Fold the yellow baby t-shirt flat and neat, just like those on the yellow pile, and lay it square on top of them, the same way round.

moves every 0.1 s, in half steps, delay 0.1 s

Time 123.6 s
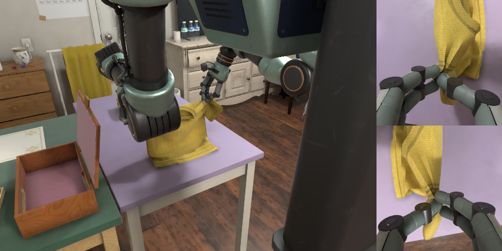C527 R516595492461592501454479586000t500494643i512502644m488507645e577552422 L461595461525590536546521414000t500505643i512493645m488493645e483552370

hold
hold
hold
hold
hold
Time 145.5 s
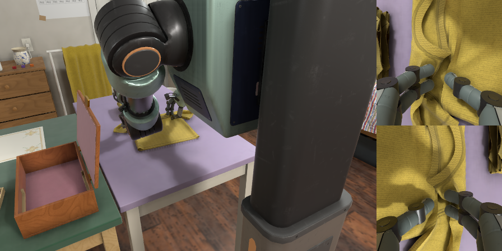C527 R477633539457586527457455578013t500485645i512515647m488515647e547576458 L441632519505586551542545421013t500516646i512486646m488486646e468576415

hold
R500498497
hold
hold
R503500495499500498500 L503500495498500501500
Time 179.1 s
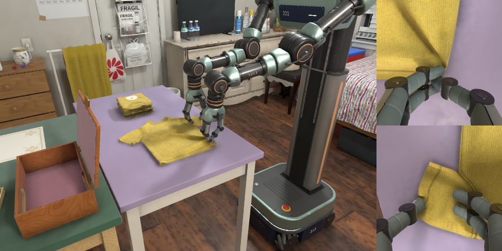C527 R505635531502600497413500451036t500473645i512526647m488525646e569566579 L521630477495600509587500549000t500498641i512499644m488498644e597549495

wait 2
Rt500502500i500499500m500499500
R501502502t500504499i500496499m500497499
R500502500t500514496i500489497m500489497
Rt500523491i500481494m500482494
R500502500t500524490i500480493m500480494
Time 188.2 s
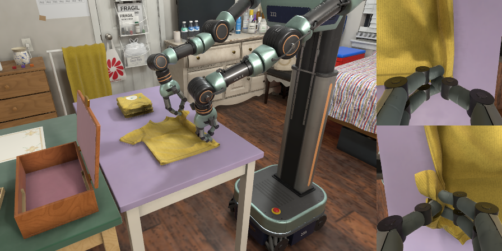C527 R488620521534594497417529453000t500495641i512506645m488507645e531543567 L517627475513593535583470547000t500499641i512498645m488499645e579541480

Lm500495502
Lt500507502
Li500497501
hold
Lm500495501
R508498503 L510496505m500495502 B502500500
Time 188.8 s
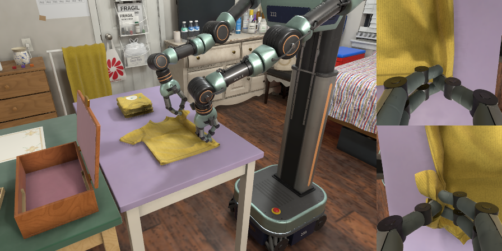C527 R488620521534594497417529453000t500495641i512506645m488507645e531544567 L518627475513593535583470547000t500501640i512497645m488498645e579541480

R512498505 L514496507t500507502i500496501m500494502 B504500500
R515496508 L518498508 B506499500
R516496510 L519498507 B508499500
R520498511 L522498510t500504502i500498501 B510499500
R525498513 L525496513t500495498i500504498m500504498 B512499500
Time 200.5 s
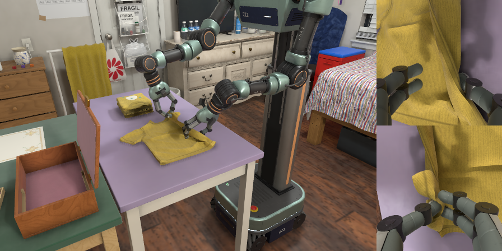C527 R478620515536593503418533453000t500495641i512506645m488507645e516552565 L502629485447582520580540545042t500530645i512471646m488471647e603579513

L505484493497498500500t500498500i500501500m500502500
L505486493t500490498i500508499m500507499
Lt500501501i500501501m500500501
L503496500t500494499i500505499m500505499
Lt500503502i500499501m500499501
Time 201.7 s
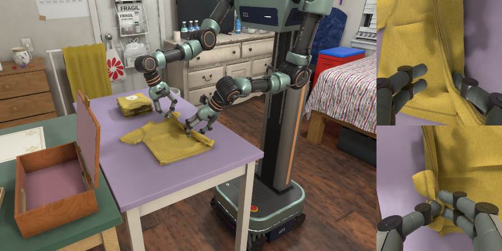C527 R478620515536593503418533453000t500495641i512506645m488507645e516552565 L503627483447583519579541545033t500526645i512476647m488476647e603579512

L511502491499498493500t500496499i500503499m500503499
L509502492499498493500t500498500i500502500m500502500
L511502491498498494500t500495499i500504499m500504499
L511502491498498494500t500499500i500501500m500501500
L509500492499498493500t500496499i500503499m500504499
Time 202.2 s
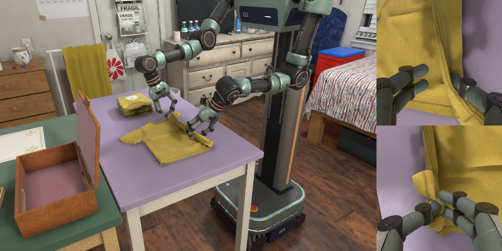C527 R478620515536593503418533453000t500495641i512506645m488507645e516552565 L506628480452586516581537546026t500522645i512479646m488479646e603579510

L508500491498498491500t500500501i500501501m500500501
L508500491496498493500t500498500i500502500m500502500
L508500491496498493500t500501501i500500501m500499501
L508498491496498493500
L508498491496498493500t500500501m500501500
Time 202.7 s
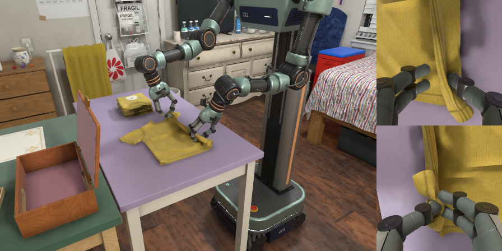C527 R478620515536593503418533453000t500495641i512506645m488507645e516552565 L508629477458590513582532547023t500521645i512480646m488480647e601579509

L508498491496498493500i500501500m500501500
L508500491496498493500t500499500
L506500492496498493500
L508498491498498491500i500501500m500501500
L508498491498498491500
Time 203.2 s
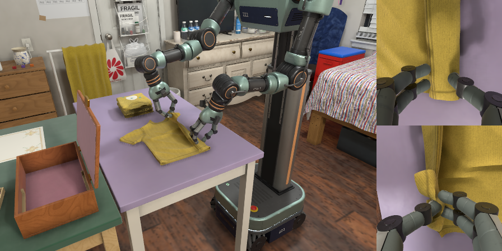C527 R478620515536593503418533453000t500495641i512506645m488507645e516552565 L510629474464593510584527548022t500520646i512481647m488481647e599578508

L506498492496498493500
L503498495
hold
hold
hold
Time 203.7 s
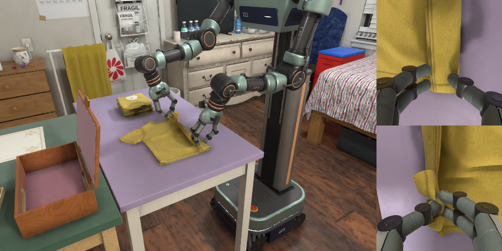C527 R478620515536593503418533453000t500495641i512506645m488507645e516552565 L510629473468594508584524548022t500520646i512481647m488482647e598578507

R500502500 L501490502500500497500t500501500i500499500m500499500
R497506500497500500500 L501482502503500495500t500503500i500497500m500496500
R494508500496502501500 L498476501505500493500
R493510498496502501500 L498474501503500492500t500503500i500497500m500496500
R493512498494502500500 L496472501505500490500t500504500i500496500m500496500
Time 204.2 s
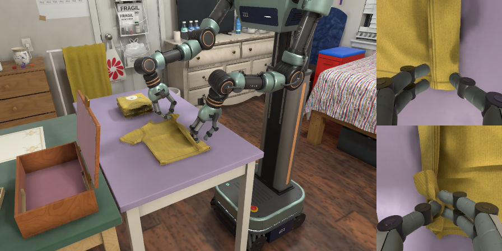C527 R476622514535594500417531453000t500495641i512506645m488507645e514551566 L510625473473596510585519549027t500523646i512479647m488478647e595577506

R493512498493502501500 L494470502505500490500i500496500
R496516498493500501500 L490468503508500491500t500504500i500496500m500496500
R497518500494500502500 L488470505508500491500t500503500i500497500
R497516500494502502500 L485472505508500491500t500504500i500496500m500496500
R500516500494502502500 L481474506508502493500
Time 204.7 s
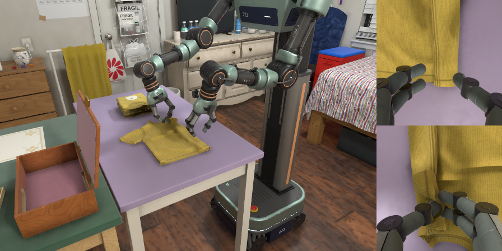C527 R474627513534594495416528453000t500495641i512506645m488507645e512550567 L507617473482597517586508550038t500528646i512473647m488473647e586575502

R501514502494502502500 L478476505508502493500t500503500i500496500m500497500
R503514503495500504500 L478480508506500492500t500503500i500497500m500497500
R503512503497500503500 L481484508505500493500
R501508502497500503500 L487488506503500497500
R501502502 L493492504502500499500
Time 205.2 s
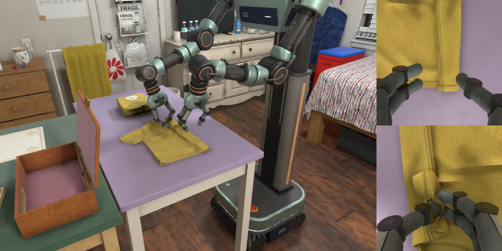C527 R474631513532594491416524452000t500495641i512506645m488507645e513552568 L502613475487597522587500549045t500532646i512470647m488470647e578571500

hold
hold
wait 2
R505494503
R508490506
R511490509
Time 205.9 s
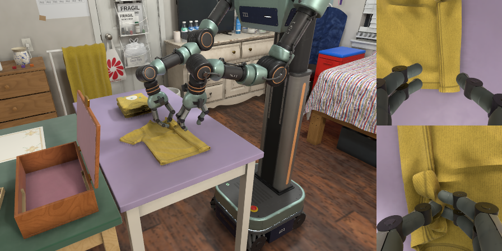C527 R475631513532594491416524452000t500495641i512506645m488507645e515554569 L501612475487597522587500549045t500532646i512469647m488469647e578571499

R511490509
R512494508
R512496508500500497500
R512500508
R509502508
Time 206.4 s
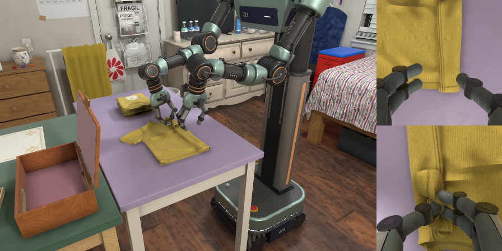C527 R477630515533594491416525452000t500495641i512506645m488507645e518558570 L501612475487597522587500549045t500532646i512469647m488469647e578571499

R508504506502500499500
R507504505
R504502505
hold
hold
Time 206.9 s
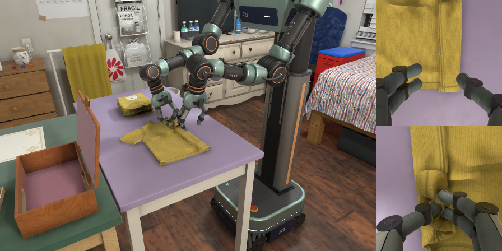C527 R478631516533594491416526452000t500495641i512506645m488507645e519558571 L501612475487597522587500549045t500532646i512469647m488469647e578571499

hold
R503498503
R505498506 B502502500
R508498512 B505504500
R509498516 B507505500
R508500519 B509506500
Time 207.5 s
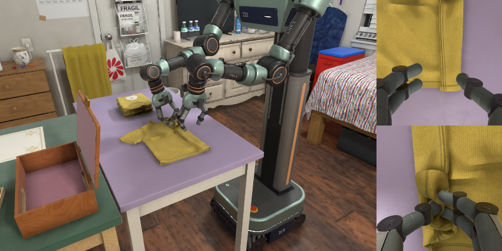C527 R479631516533594491416525452000t500495641i512506645m488507645e520560570 L501612473487597522587500549045t500532646i512469647m488469647e577571497

R511498525 B511508500
R513498528 B511509500
R514498525 B511509500
R514498525 B511508500
R512498526 B510507500
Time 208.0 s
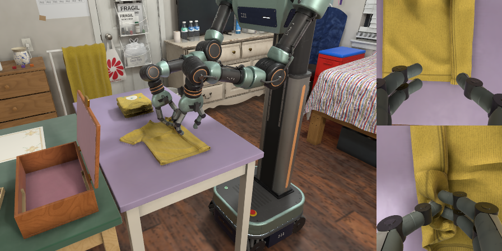C527 R479631516533594491416525452000t500495641i512506645m488507645e523566568 L498612466487597522587500549045t500532646i512469647m488469647e574571490

R510498523 B509507500
R508498519 B507506500
R507498515 B506504500
hold
hold
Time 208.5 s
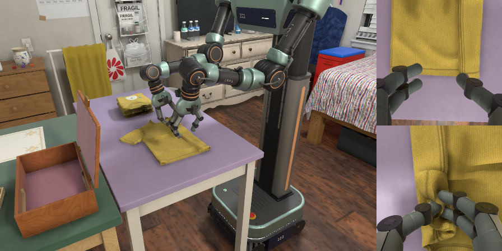C527 R478631516533594491416526452000t500495641i512506645m488507645e524569567 L496612462487597522587500549045t500532646i512469647m488469647e572571486

hold
hold
hold
hold
R497498497496500501500
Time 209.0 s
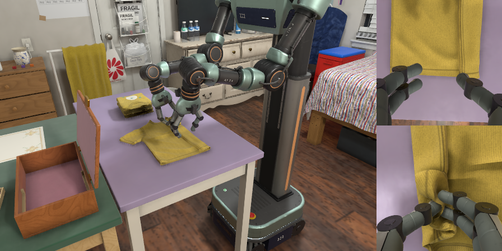C527 R478631516533594491416526452000t500495641i512506645m488507645e524568567 L496612462487597522587500549045t500532646i512469647m488469647e572571487

R493496495490502503500
R490494495487502503500
R490494495487502503500
R490496495487502503500
R493498495487502503500t500517490
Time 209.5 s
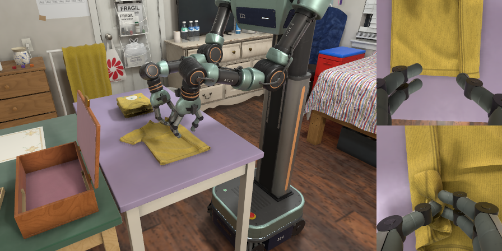C527 R476630514531593481414518451000t500495641i512506645m488507645e524570570 L496612462487597522587500549045t500532646i512469647m488469647e572571487

R495498497488500508500t500512494i500489495m500488495
R496498498491500511500t500499500i500500499m500499499
R496498498491500511500t500491504i500507502m500507502
R496498498491500511500t500488504i500509502m500509502
R497498500489500512500t500485504i500512502m500512502
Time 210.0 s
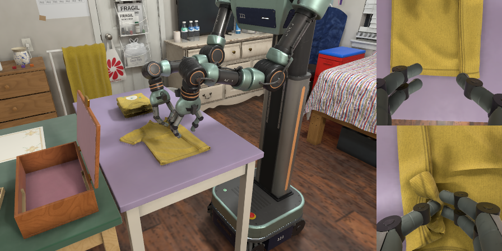C527 R474630513523593472413506450006t500488644i512511646m488511646e527572573 L496612462487597522587500549045t500532646i512469647m488469647e572571487

R497498500489500512500t500493502i500506501m500506501
R497500500491500511500t500493500i500507500m500507500
R496500498491500511500t500498500i500503500m500503500
R496500498489500512500t500495500i500506500m500505500
R497498500488500513500t500497500i500503500
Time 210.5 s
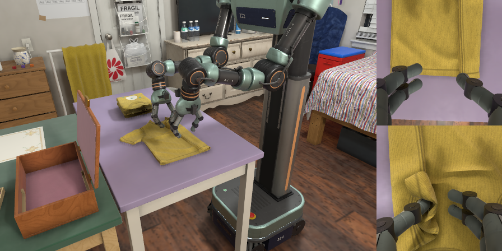C527 R472631512513592463414492450025t500479646i512520647m488520647e532574576 L496612462487597522587500549045t500532646i512469647m488469647e572571487

R499496498488500513500t500495500i500505500m500505500
R499496498486500515500t500497500i500503500m500503500
R497498497486500515500t500496500i500504500m500504500
R499498496486498515500
R496496495488498513500t500497500i500503500m500503500
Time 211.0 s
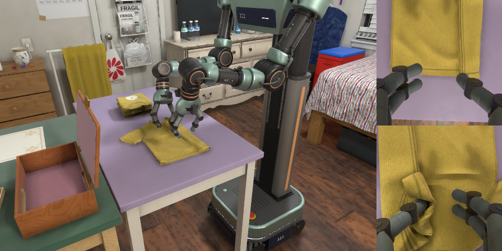C527 R471630511501587451416474452036t500473646i512526647m488526647e538577580 L496612462487597522587500549045t500532646i512469647m488469647e572571487

R496498495491500511500
R495498494495500507500
R493498492497500505500
R491498492
R491498492498500504500
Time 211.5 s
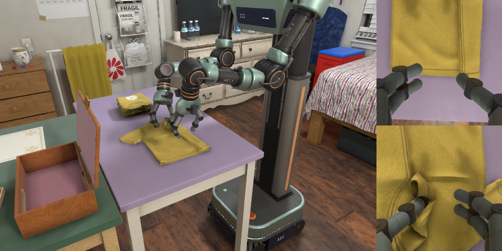C527 R469630509496585447418467453040t500471646i512528647m488528647e539577581 L496612462487597522587500549045t500532646i512469647m488469647e572571486

R491498492498500504500
R491498492498500504500
R487496490498500504500
R488496489497500503500
R493498495
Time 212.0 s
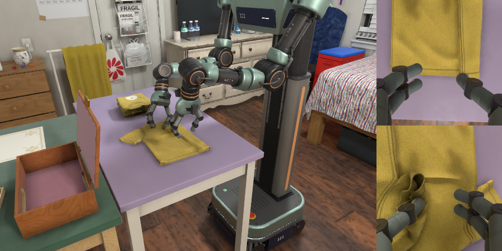C527 R465630506493583445419463454040t500471646i512528647m488528647e537576579 L496612462487597522587500549045t500532646i512469647m488469647e572571487

hold
R501498502
hold
R503496500t500502499i500499499m500498499
R501488502502500499500i500498500
R503480503505500496500t500504500i500496500m500496500
R502472506506502495500t500506499i500495499m500495499
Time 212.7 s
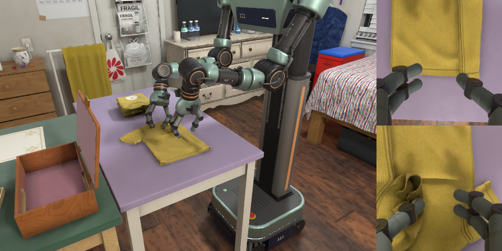C527 R465628506494584446419464454037t500473645i512527647m488526647e536576579 L496612462487597522587500549045t500532646i512469647m488469647e572571487

R504470507506502492500t500502500i500497500m500497500
R505474509506500492500t500504499i500496499m500496499
R508482512508500491500t500511497i500491498m500491498
R512486514509500489500t500501500i500499500m500499500
R514490517511500488500t500507498i500495499m500494499
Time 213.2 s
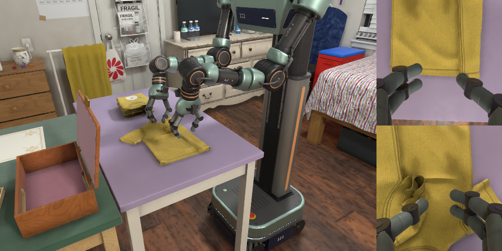C527 R466622508500588452416474452020t500481644i512519645m488519645e534575577 L496612462487597522587500549045t500532646i512469647m488469647e572571487

R518494518511500488500t500499502i500500501m500500501
R523496520509500489500t500503500i500498500m500498500
R525496523509500489500t500510497i500492498m500492498
R527496525509500489500t500499500i500501500m500500501
R527496525509502489500t500505499i500496499m500495499
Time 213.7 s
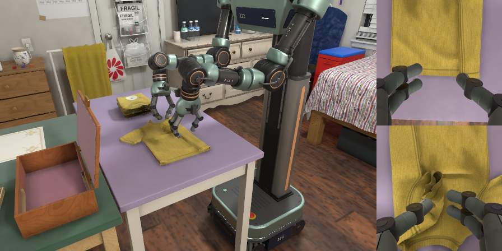C527 R472621514509591460414487451010t500487643i512515645m488514645e535575578 L496612462487597522587500549045t500532646i512469647m488469647e572571487

R527498522508502491500t500496503i500501502m500501502
R523498517505500493500t500501501i500499501m500499500
R519498516505500493500t500509497i500492498m500492498
R511498509t500501500i500499500m500499500
Rt500497501i500501501m500502501
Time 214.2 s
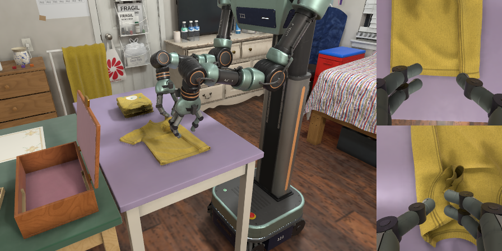C527 R478621519516593466413496451004t500490643i512512645m488511645e537576579 L496612462487597522587500549045t500532646i512469647m488469647e572571487

Rt500493503
R501498502
hold
B506506500
B513515500
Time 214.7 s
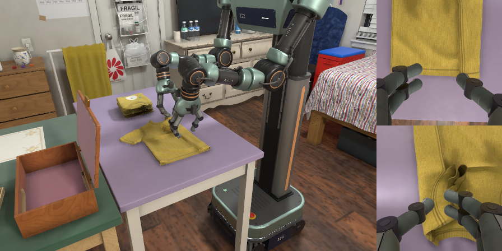C527 R478621519516593466413497451013t500484646i512514647m488514647e537576578 L496612462487597522587500549045t500532646i512469647m488469647e572571485

B517520500
R501500489 B513515500
hold
hold
hold
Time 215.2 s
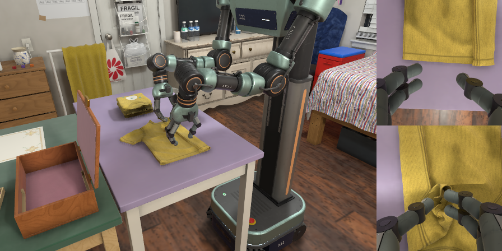C527 R476622508516593466413497451013t500484646i512514647m488514647e536576570 L494613451488596523587499549045t500532646i512469647m488469647e570571478

hold
hold
hold
hold
hold
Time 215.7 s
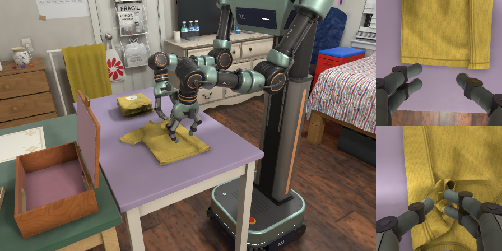C527 R476621510516593466413497451013t500484646i512514647m488514647e535576570 L494613453487597522587500549045t500532646i512469647m488469647e570570478

hold
hold
R511500506497500503500
R519504510494500505500
R526508515492500509500
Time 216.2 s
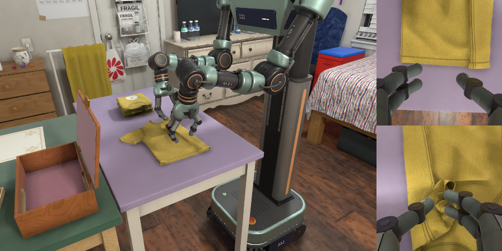C527 R477622511515592464413495451013t500484646i512514647m488514647e539577572 L494612454487597522587500549045t500532646i512469647m488469647e570571478

R528510518491500511500
R528512518489498509500
R523518514488498510500t500501500
R513522510490500513500
R507524505492500515500
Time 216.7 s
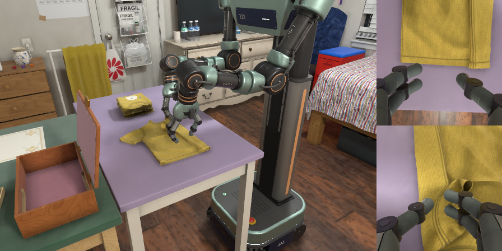C527 R483626515506589456415482451013t500485646i512514647m488514647e551579579 L494612454487597522587500549045t500532646i512469647m488469647e570570478

R504526502493500514500
R504526502498502513500
R503524500499502511500
R502520499499500508500t500497500i500502500m500502500
R499512498501500502500
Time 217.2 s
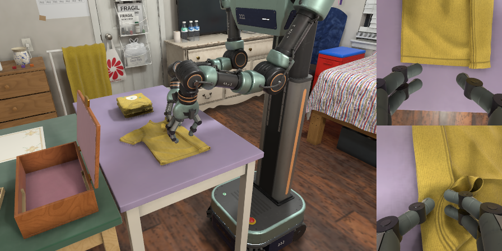C527 R484633515495588453417470453012t500485646i512514647m488514647e556579581 L494612454487597522587500549045t500532646i512469647m488469647e570570478

R496502498505502496500t500495500i500504500m500504500
R495500497506502492500t500494501
R495500497506500492500t500493501i500504500m500504500
R493500498506500492500t500492501i500504500m500504500
R496502498506500492500t500491500i500504500m500504500
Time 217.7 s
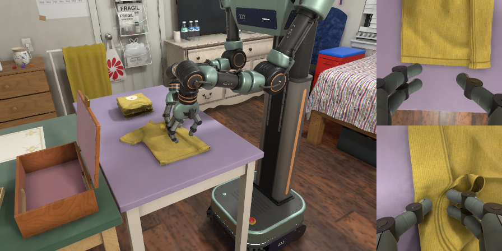C527 R482633514499590456416476452021t500481645i512519647m488519647e552579578 L494612454487597522587500549045t500532646i512469647m488469647e570570478

R496502498505500493500t500490500i500504500m500504500
R497502500503500495500t500490500i500504500m500504500
R497500500503500495500t500490501i500504500m500505500
R499500498503500495500t500489501i500506500m500506500
R496502498505500496500t500490501
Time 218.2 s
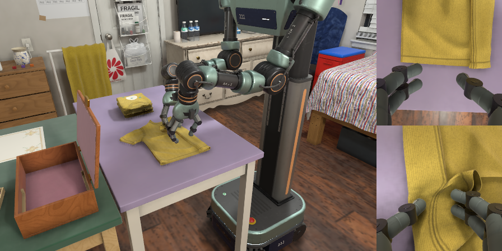C527 R481633513504591460414483452036t500471644i512524647m488525647e547578576 L494612454487597522587500549045t500532646i512469647m488469647e570570478

R497502500505500496500t500490501i500506500m500505500
R499502498505500496500t500491501
R499502498503500497500t500490501i500505500m500505500
R499502498503500497500
R497502500502500496500t500491501i500505500m500505500
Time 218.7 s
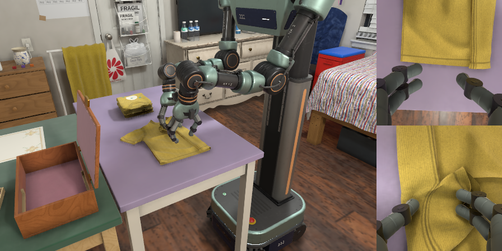C527 R479633513507592463414487451052t500463645i512532647m488531647e544578574 L494612454487597522587500549045t500532646i512469647m488469647e570570478

R497502500502500496500m500504500
R497502500t500492500i500505500m500505500
R499502498503500500500t500494500m500504500
R499502498503500500500t500493500i500505500m500505500
R499502498502500499500t500495500m500504500
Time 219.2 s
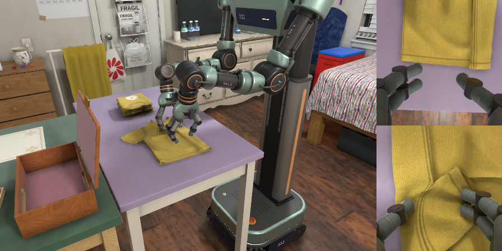C527 R478634512509593465414490451064t500456645i512537647m488537647e541578573 L494612454487597522587500549045t500532646i512469647m488469647e570571478

R497500500502500499500t500493500i500505500m500506500
R497500500t500495500
R497500500t500494500i500505500m500506500
R497500500502500499500
R497500500t500494500i500505500m500505500
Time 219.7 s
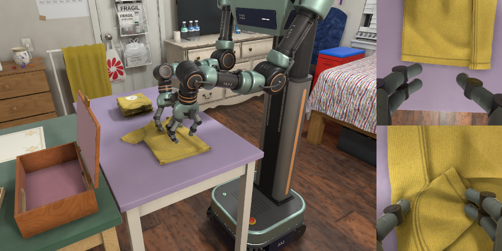C527 R477634511510593465413491451076t500450645i512543647m488543647e539577572 L494612454487597522587500549045t500532646i512469647m488469647e570571478

R497500500503500500500i500504500
R497500500t500494499i500505500m500505500
R497500497i500504500m500505500
R497500497500500500500t500495500i500505500m500507500
R497500497t500496500m500507500
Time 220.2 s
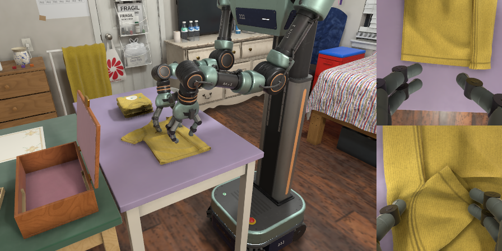C527 R476634510511594467413493451087t500445645i512549647m488549647e537577571 L494612454487597522587500549045t500532646i512469647m488469647e570571478

R496498498t500496500i500504500m500507500
R496498498501500502500t500496500i500504500m500507500
R496500498503500500500t500496500i500504500m500504500
Rt500495500i500504500
R499500498t500497500
